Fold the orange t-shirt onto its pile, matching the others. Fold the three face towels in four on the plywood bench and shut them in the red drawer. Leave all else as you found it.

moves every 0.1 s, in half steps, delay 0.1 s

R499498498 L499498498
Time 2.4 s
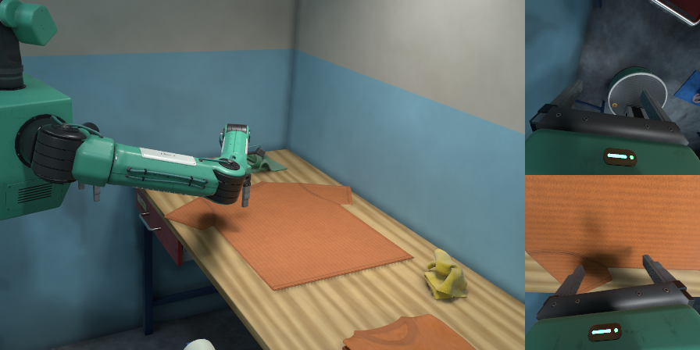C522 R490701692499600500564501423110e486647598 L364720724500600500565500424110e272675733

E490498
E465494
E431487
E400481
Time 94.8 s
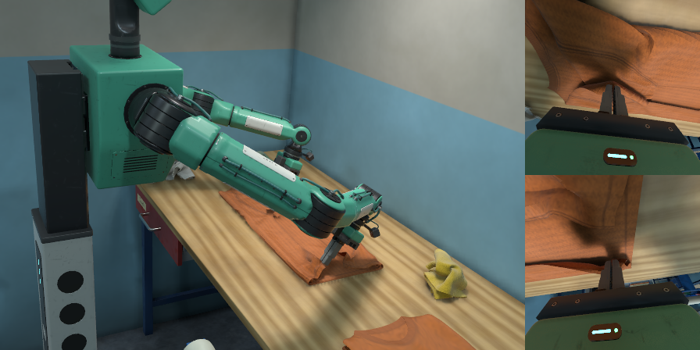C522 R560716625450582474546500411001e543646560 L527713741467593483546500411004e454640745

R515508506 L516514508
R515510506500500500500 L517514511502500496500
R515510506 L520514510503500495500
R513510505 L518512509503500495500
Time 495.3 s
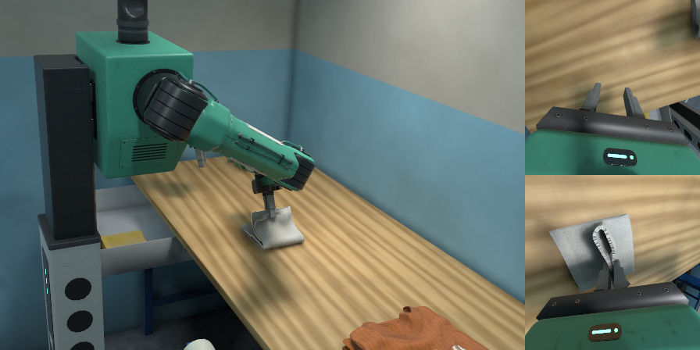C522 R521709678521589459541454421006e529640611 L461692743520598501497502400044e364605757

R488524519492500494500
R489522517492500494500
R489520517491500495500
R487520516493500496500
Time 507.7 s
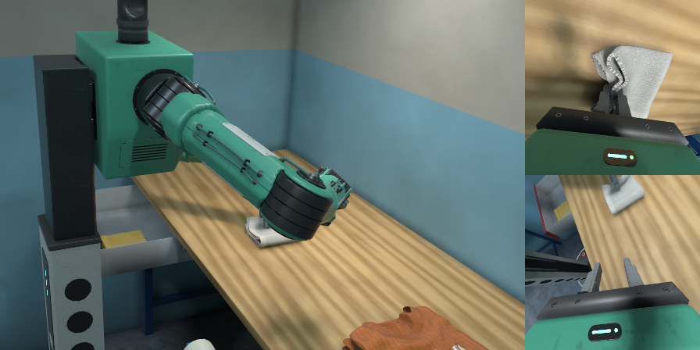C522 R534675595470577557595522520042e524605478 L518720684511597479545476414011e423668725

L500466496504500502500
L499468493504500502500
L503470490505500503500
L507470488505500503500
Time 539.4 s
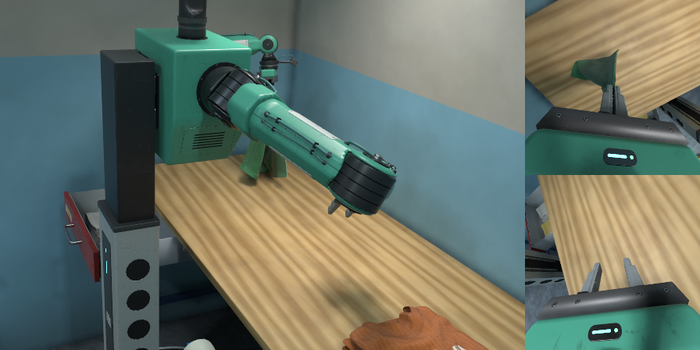C522 R566674623470577557595522520042e556605506 L518645782511598482482484403003e419602792

L501458437496532491500
L511468433497528489500
L514474431496526486500
L514474431496524486500e514498503
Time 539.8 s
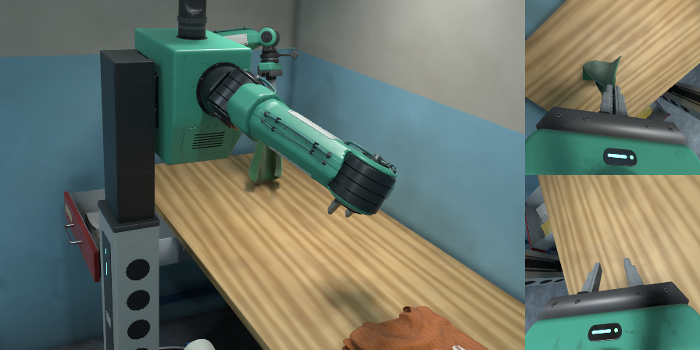C522 R566674623470577557595522520042e556605506 L520637769514596477460484410003e421602792

L511474431496524486500
L511474431496526486500
L511474431496526486500
L513474432496524486500
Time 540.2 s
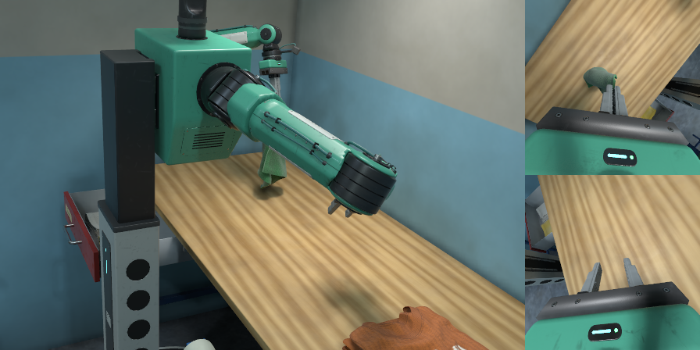C522 R566674623470577557595522520042e556605506 L523631754518594471443486419003e425602792

L513474432496524486500
L511474431496526486500
L511474431498526487500
L511474431498524487500
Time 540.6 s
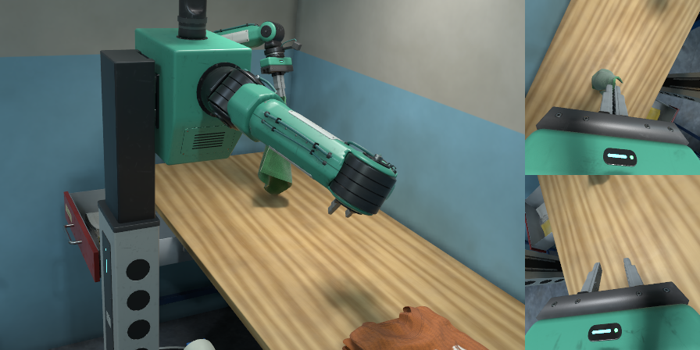C522 R566674623470577557595522520042e556605506 L526626739521591465428491431003e431604793

L513474432496524486500
L513474432495526488500
L511474431496526486500e549504497
L512476434496524486500
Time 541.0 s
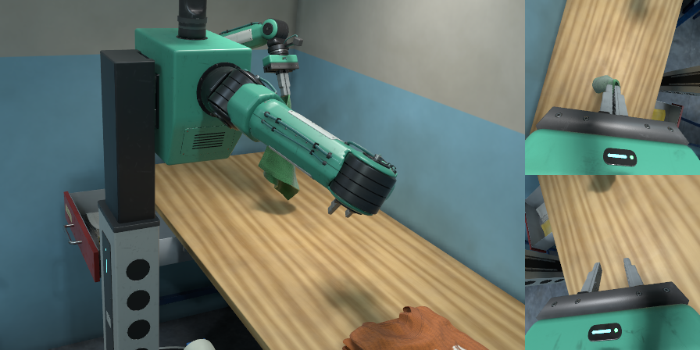C522 R566674623470577557595522520042e556605506 L529621725522588459416496446003e441606792

L511482449498514492500
L512490465
L510494473
L510494476
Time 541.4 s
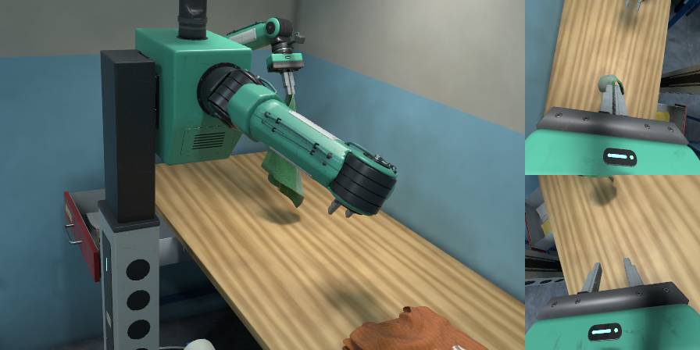C522 R566674623470577557595522520042e556605506 L533618715523587456412500453003e451606791

L510494476
L509494478
L504496484
hold
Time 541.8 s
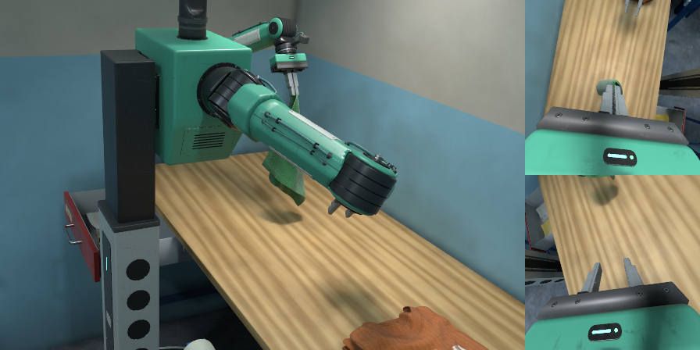C522 R566675623470577557595522520042e556605506 L535617710523587456412500453003e457606790

hold
hold
hold
hold
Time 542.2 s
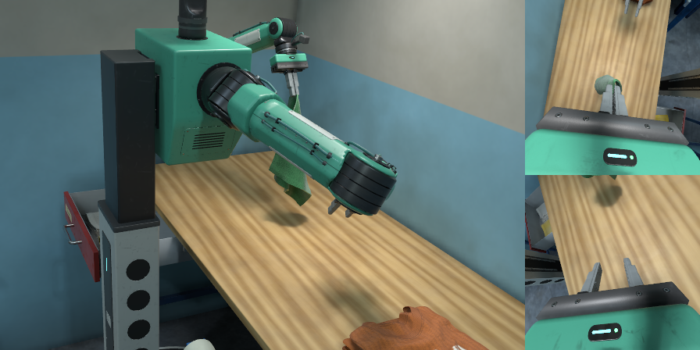C522 R566674623470577557595522520042e556605506 L535617710523587456412500453003e458606790

L499500502
hold
hold
hold
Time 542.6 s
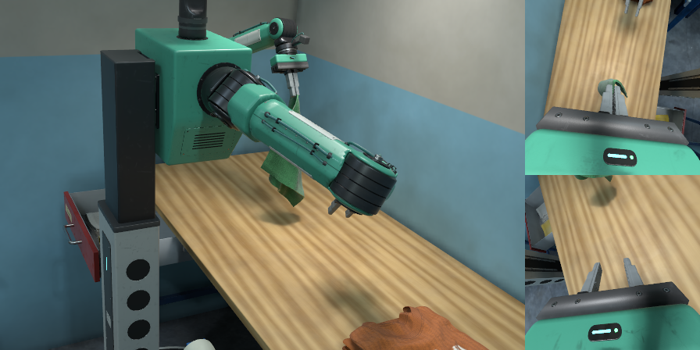C522 R566675623470577557595522520042e556605506 L535617710523587456412500453003e458606790

hold
B494498500
B482495501
L493496496 B467491501
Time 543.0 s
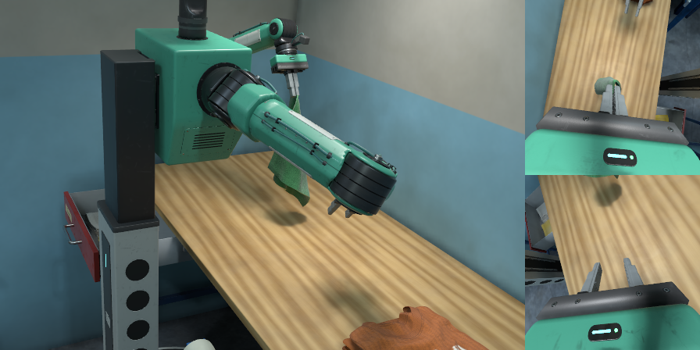C522 R566675623470577557595522520042e555605506 L535618709523587456412499453003e457606789

B455488501
B447486502
B443485502
B445486502
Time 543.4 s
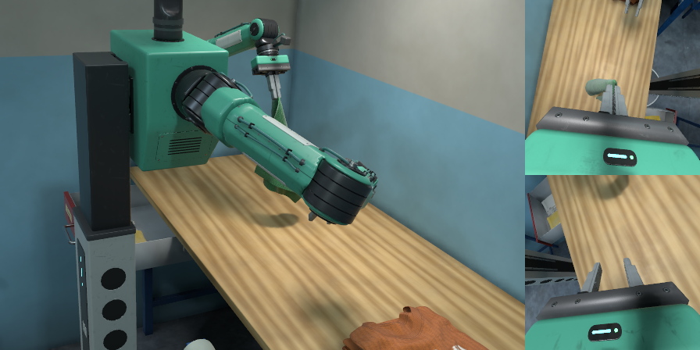C522 R549674608470577557595522521042e542604493 L518617695524587456412500452003e443606777

B453488502
B464490501
B478494500
hold
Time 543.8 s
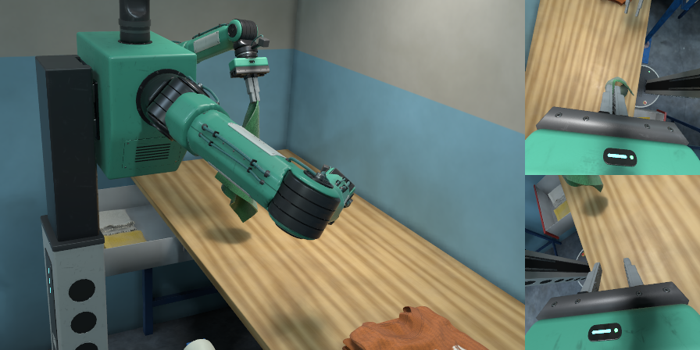C522 R536674595470577557595522521042e528605480 L504617682524587456412500452003e427607762

hold
hold
hold
hold
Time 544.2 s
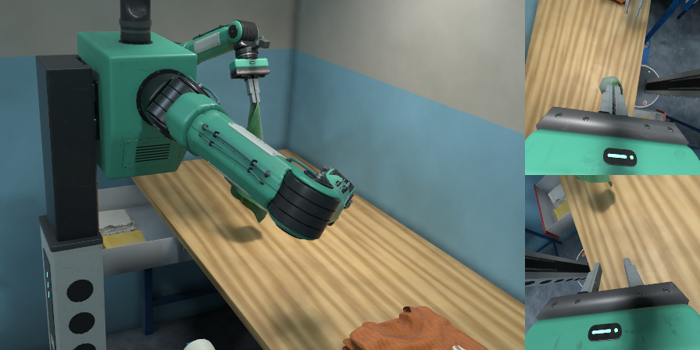C522 R536675596469577557595522521042e526605479 L505618683523587456412499452003e426607761

hold
hold
hold
hold
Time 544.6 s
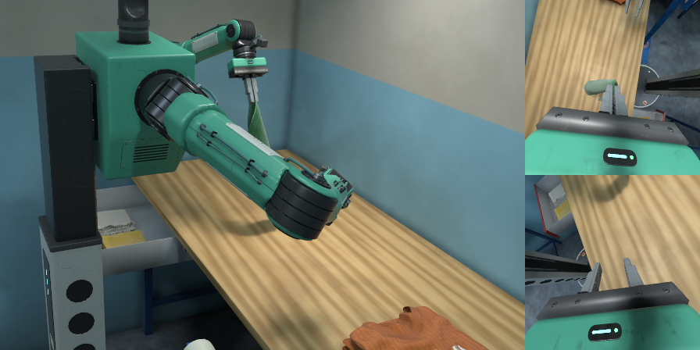C522 R535674595470577557595522521042e526605478 L503617682524587456412500452003e425606761

hold
hold
hold
hold
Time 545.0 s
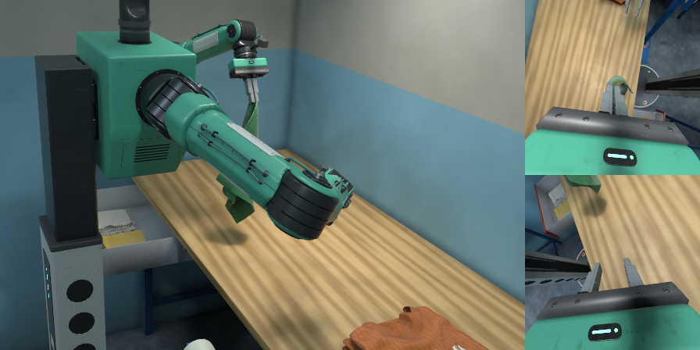C522 R535674595470577557595522521042e526605478 L504617682524587456412500452003e425606761

hold
hold
hold
hold
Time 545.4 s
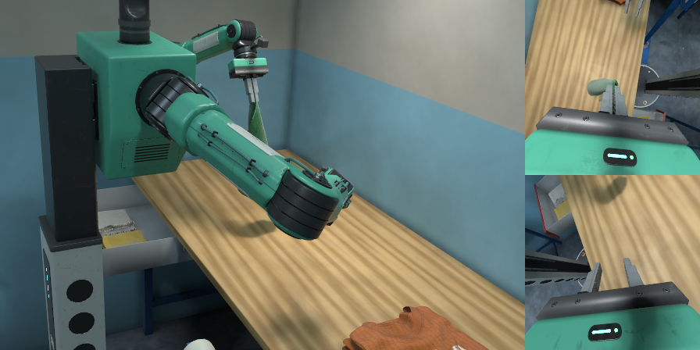C522 R535675595470577557595522521042e526605478 L504617682524587456412500452003e425606761

hold
hold
hold
hold
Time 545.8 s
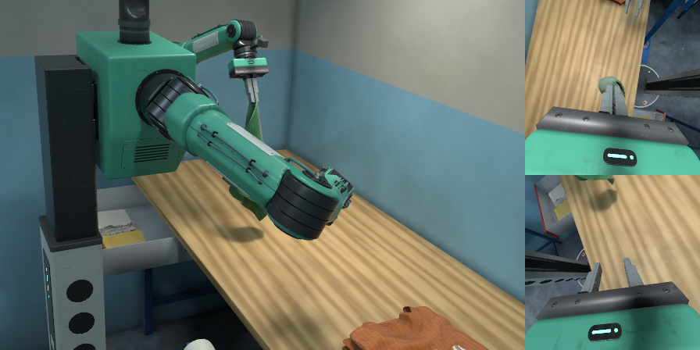C522 R535674595470577557595522521042e526605478 L504617682524587456412500452003e425606761

hold
hold
hold
hold
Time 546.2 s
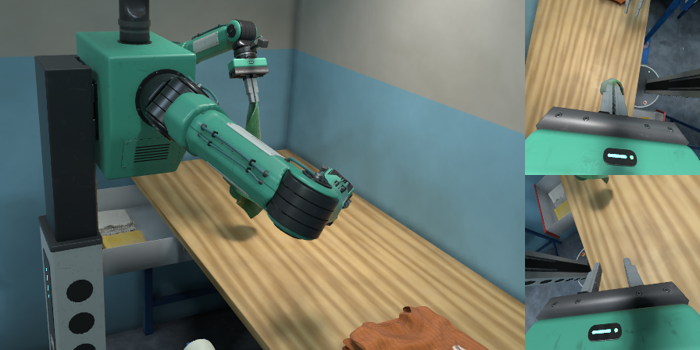C522 R535674595470577557595522521042e526605478 L504617682524587456412500452003e425606761

hold
hold
hold
hold
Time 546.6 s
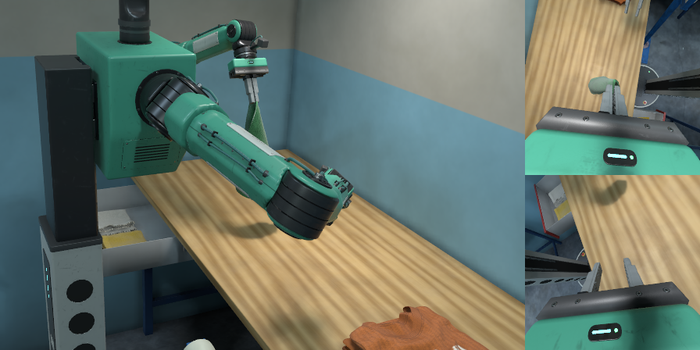C522 R535674595470577557595522521042e526605478 L504617682524587456412500452003e425606761

hold
hold
hold
hold
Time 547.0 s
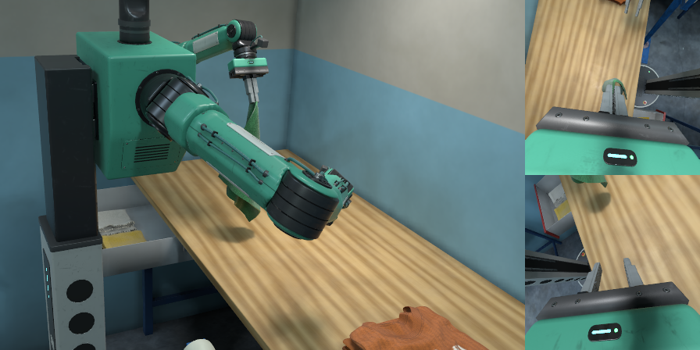C522 R535674595470577557595522521042e526605478 L504617682524587456412500452003e425606761

hold
hold
hold
hold
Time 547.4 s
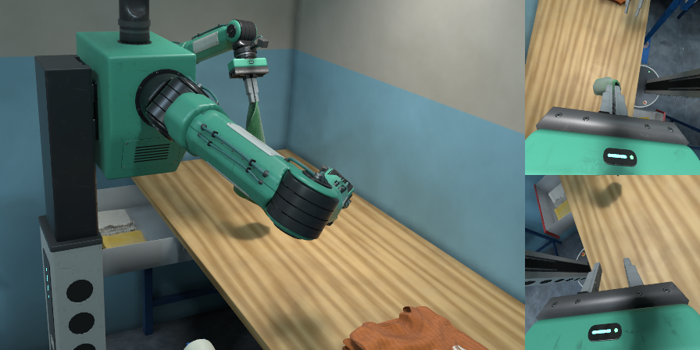C522 R535674595470577557595522521042e526605478 L504617682524587456412500452003e425606761

hold
hold
hold
hold
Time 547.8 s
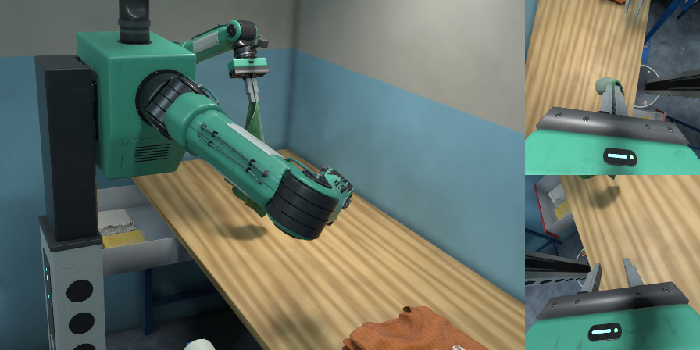C522 R535674595470577557595522521042e526605478 L504617682524587456412500452003e425606761

hold
hold
hold
hold
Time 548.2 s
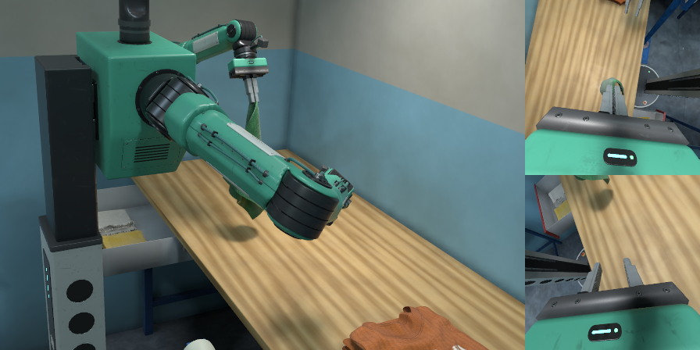C522 R535674595470577557595522521042e526605478 L504617682524587456412500452003e425606761

hold
hold
hold
hold
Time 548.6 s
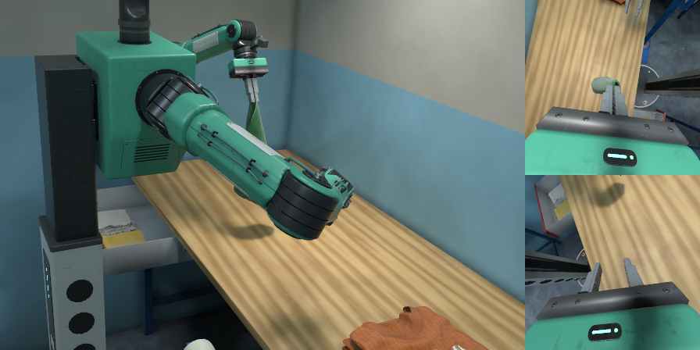C522 R535674595470577557595522521042e526605478 L504617682524587456412500452003e425606761

R493500510510504499500 L502498501500488500500
R489500521521508495500 L506498501500476500500
R487500525526508494500 L509498500501472498500
R486500526526508494500 L509498500501470498500
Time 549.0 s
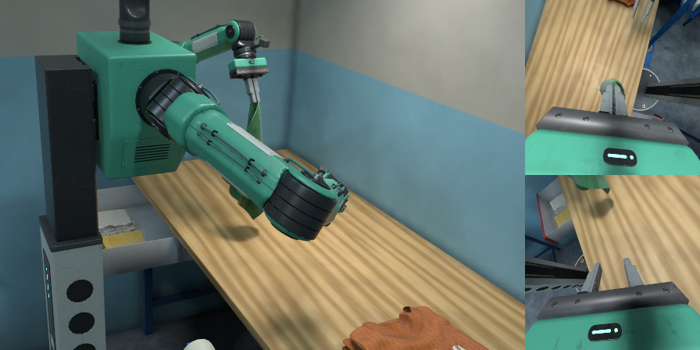C522 R534675598473571565596518520042e525605478 L505617682528587459418500443003e425606761

R486500526525508495500 L509498500500470500500
R487500527525508495500 L510498503500470500500
R487500527527510496500 L510498503500470500500
R486498526527510496500 L509498500498470499500
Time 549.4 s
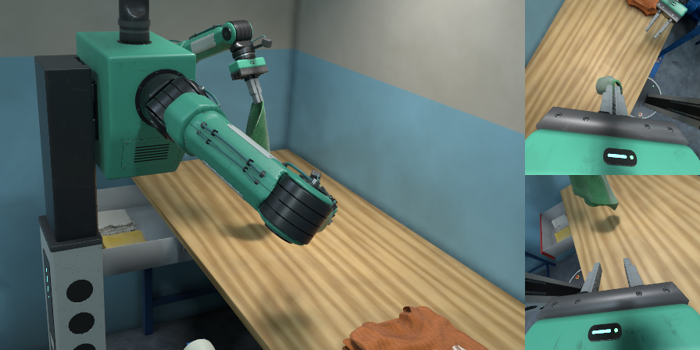C522 R532675604480558579598511517042e523606477 L508617683537587467433500426003e426605761

R487498525525508495500 L509498500499468497500
R486500526526508494500 L508498502501468498500
R487500527526508494500 L508498502500470500500
R486500526525508495497 L508498502500470500500
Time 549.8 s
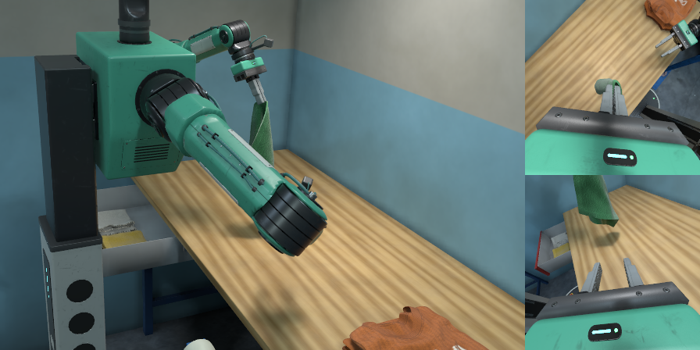C522 R529675609487543590599505512042e521612477 L510617683544586476451500413003e428604761

R486498526525508495500 L509498500500470500500
R486500526526510494500 L509498500500470500500
R486500526519512494500e444582504 L508498502500472500500
R485502528513514498500e458568511 L508498502500474500500
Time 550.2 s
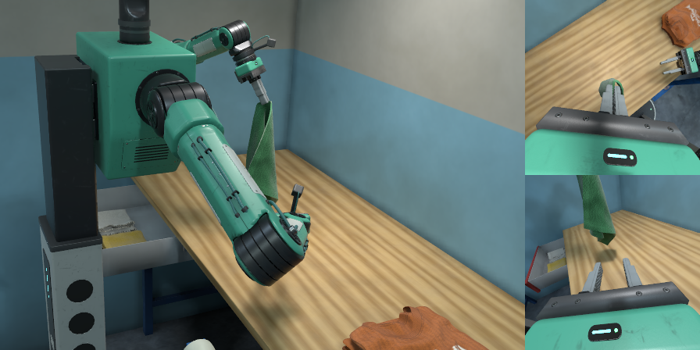C522 R527676615495526596600500505039e513627476 L513617683548587485471500404003e433603760

R485500533510514499500e466560516 L507498504500472500500
R485502533508512498500e468556517 L508498502500472500500
R483500532508512498500 L508498502500474500500
R483500532510514499500 L508498502500474500500
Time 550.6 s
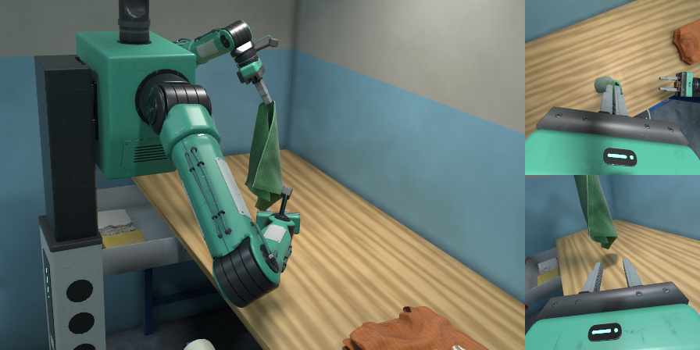C522 R525676621505520598600499495039e504640479 L515617684550587495491500400003e438602758

R483500532510514499500 L508498502501474498500
R484500530508514498500 L506498501501474498500
R484502530508512498500 L506498501500474500500
R485502533509512500497 L508500502500472500500
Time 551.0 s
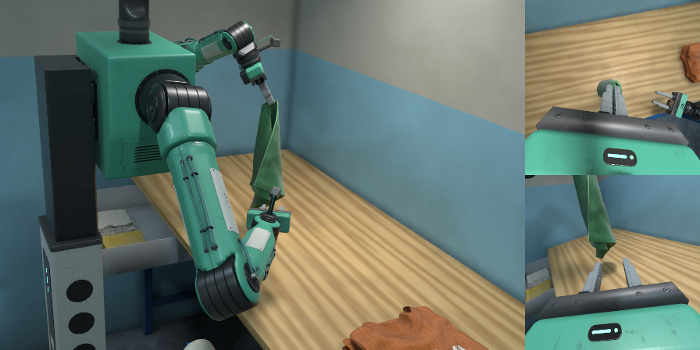C522 R522677628515513598599498485039e496651484 L517617684550586505510500400003e443601756

R486502531509514500500 L508498502500472500500
R486500531508514498500 L508498502500474500500e527488487
R484500530508514498500 L508498502500474500500e524474490
R483500532508514498500 L508498502500474500500e520462493
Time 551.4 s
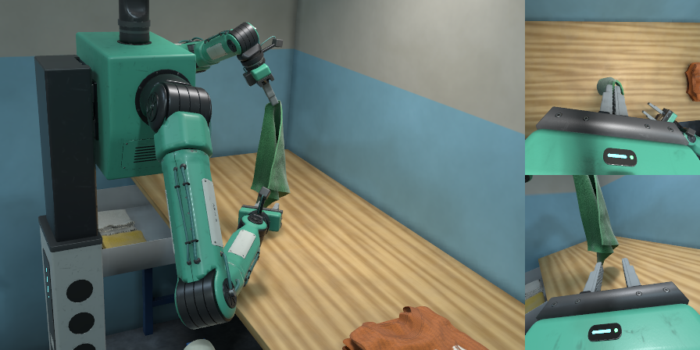C522 R519678635525507597597499475036e486663490 L519617684548587514529500404003e449600753

R484502530510512499500e421548548 L506498501500474500500e517452493
R487500529510512499500e421542550 L505498503500474500500e515454492
R490500518e449524531 L504496502500484500500
Re484510512 L500498500
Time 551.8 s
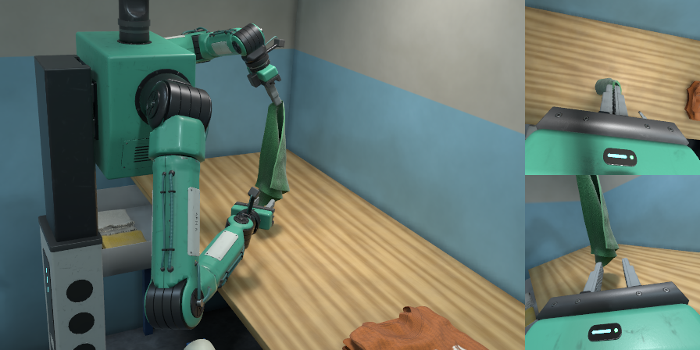C522 R516678641534500594594500466036e470673500 L521617685544587523546500411003e453591752

hold
hold
hold
hold
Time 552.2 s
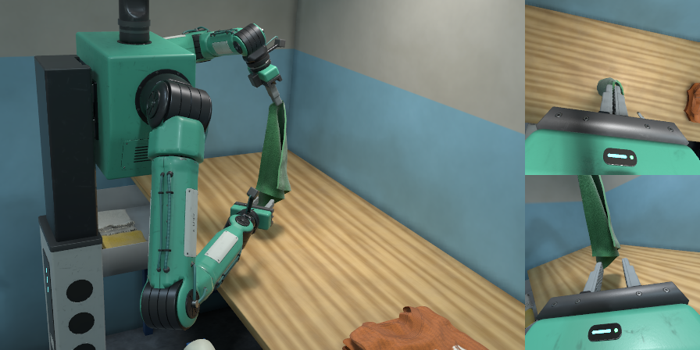C522 R516678641534500594594500466036e467674501 L521617685544587523547500412003e454590752

hold
L496498498
hold
R498498499
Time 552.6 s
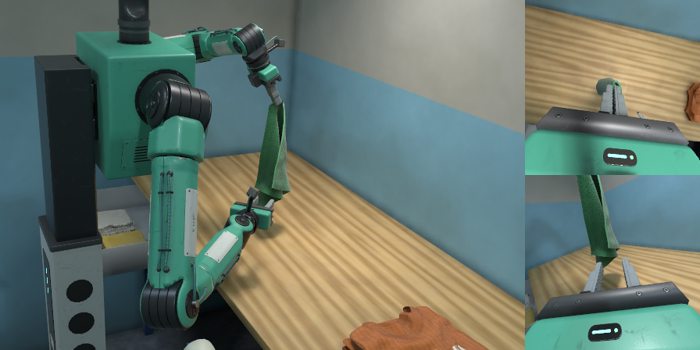C522 R516678641534500594594500466036e467674501 L521617685544587523547500411003e454590752

hold
hold
hold
hold
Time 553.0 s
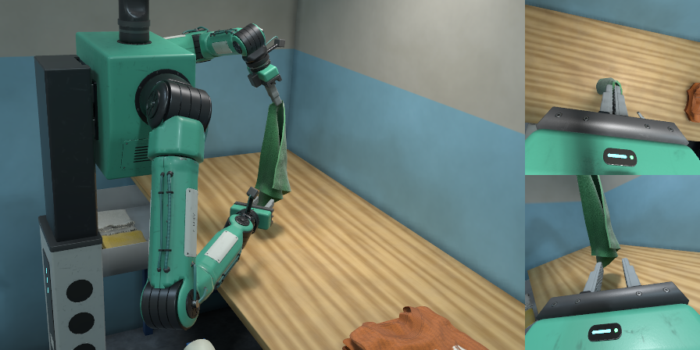C522 R516678641534500594594500466036e468674501 L521617685544587523547500411003e454590752

hold
hold
hold
hold
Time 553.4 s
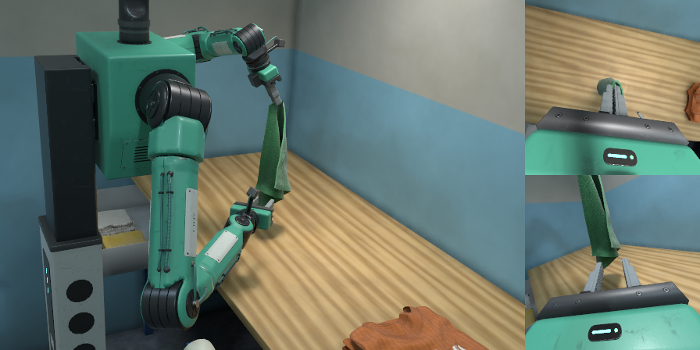C522 R516678641534500594594500466036e468674501 L521617685544587523547500411003e454590752

hold
hold
hold
hold
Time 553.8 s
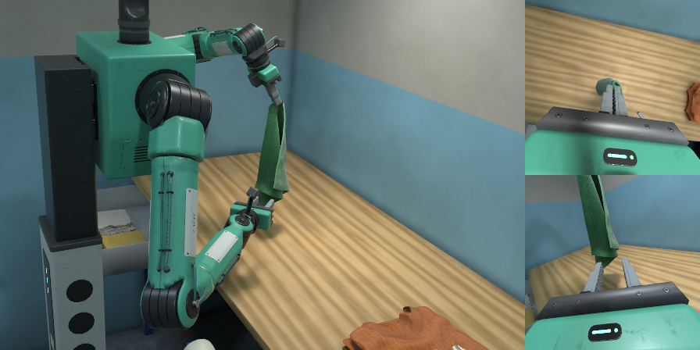C522 R516678641534500594594500466036e468674501 L521617685544587523547500411003e454590752

hold
hold
hold
hold
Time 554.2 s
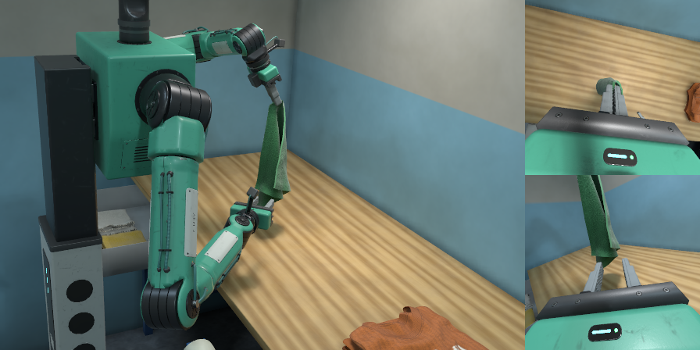C522 R516678641534500594594500466036e468674501 L521617685544587523547500411003e454590752

hold
hold
hold
hold
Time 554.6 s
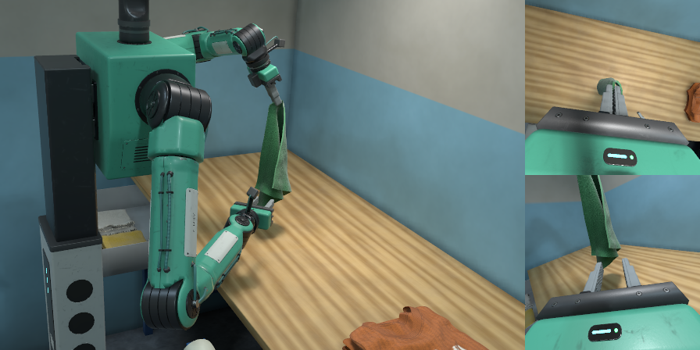C522 R516678641534500594594500466036e468674501 L521617685544587523547500411003e454590752

hold
hold
hold
hold
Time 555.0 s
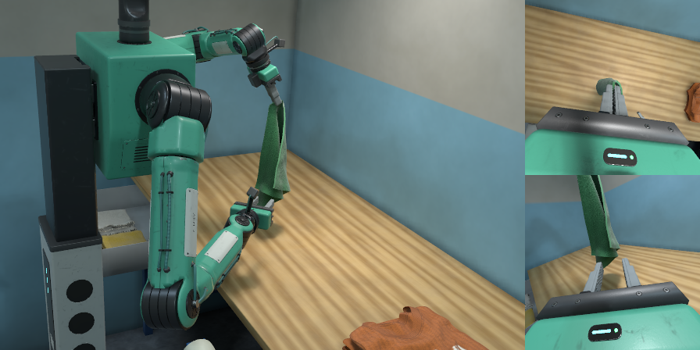C522 R516678641534500594594500466036e468674501 L521617685544587523547500411003e454590752

hold
hold
hold
R497492510500502500500e504502502 L496492503e496486503
R498486520500504500497e532506513 L494486506e491474504
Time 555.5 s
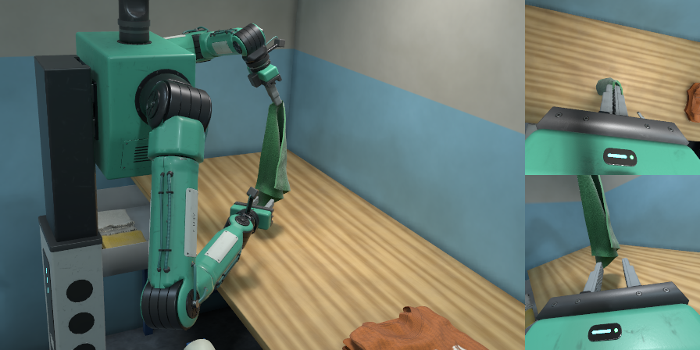C522 R516678641534500594594500466036e468674501 L521617685544587523546500411003e454590752

R500484525500504500500 L495482509e487478507
R501484523500504500497e542506516 L497484510
R499484522 L498482508
R498482524500502500500 L496484507
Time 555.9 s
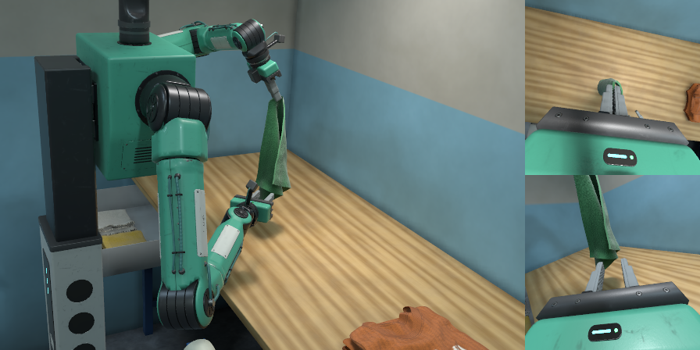C522 R517675647537500593593500463032e475675504 L521614687544587523547500412003e452586753

R498486524500504500500 L494486506
R499484522 L496482507
R499484522500504500500 L495482509
R499482522500504500496 L495484509
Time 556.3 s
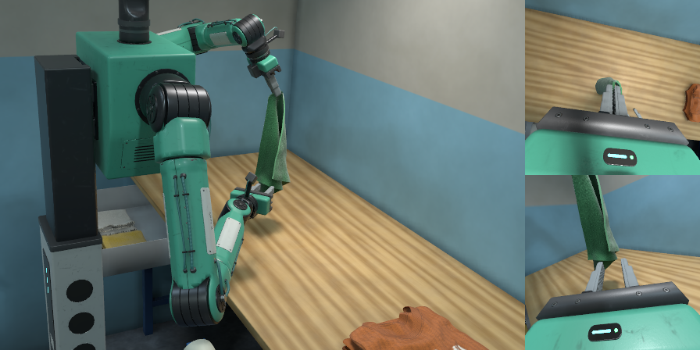C522 R517672652539500592592500461032e480676509 L520611689544587523546500411003e450584753

R498482524 L495484509
R498482524501502498500 L496484507
R501484523501504498500 L498484508
R499484522500504500500e511512531 L496484507
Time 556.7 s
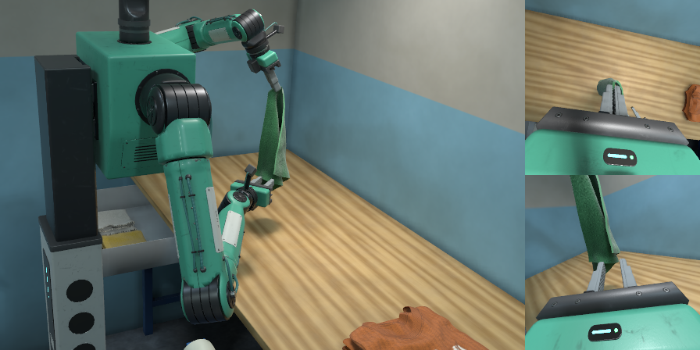C522 R517668658541500591591500459028e485678514 L520608691544587523546500411003e448583754

R499484522500504500500 L496482507
R500484521500504500497 L496484507
R500490513
L497496501
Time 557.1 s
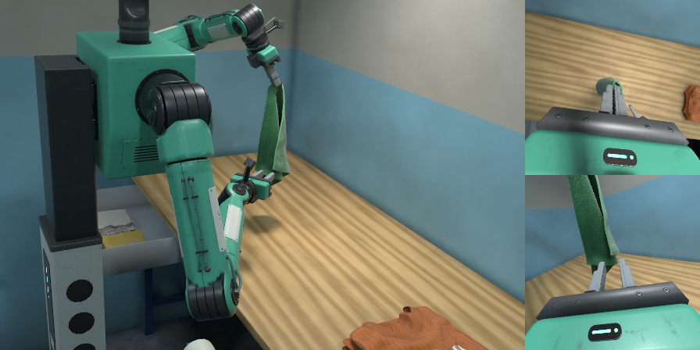C522 R517665662544500590590500456025e487680520 L520605693544587523546500411003e447581755

hold
hold
hold
hold
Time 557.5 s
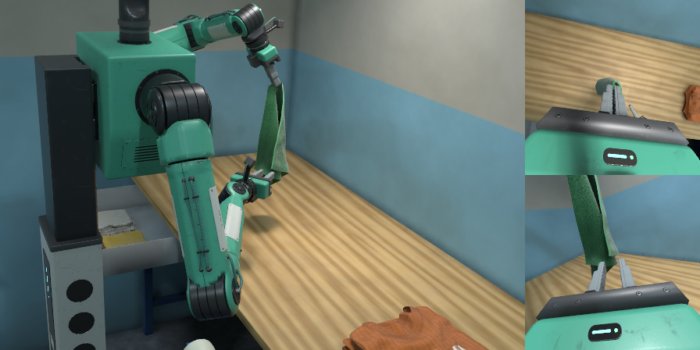C522 R517665663544500590590500456025e488681521 L520605693544587523547500411003e447581755

hold
hold
R500498496 L499498497
hold
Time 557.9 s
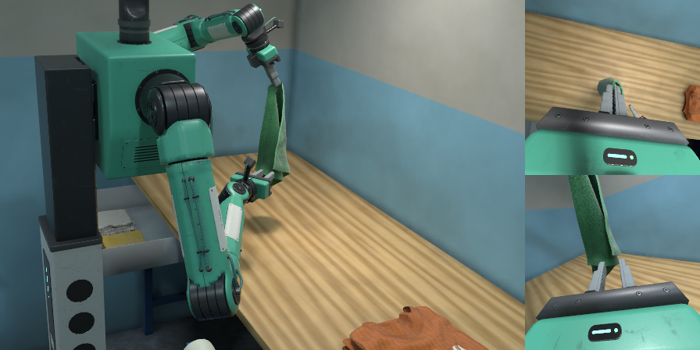C522 R517665663544500590590500456025e488681521 L520605693544587523547500411003e447581755

L499498497
hold
hold
hold
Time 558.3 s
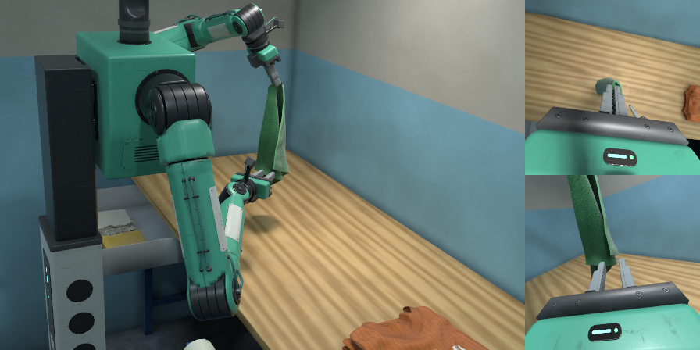C522 R517665662544500590590500456025e488680521 L520605693544587523547500411003e447581755

hold
hold
hold
hold
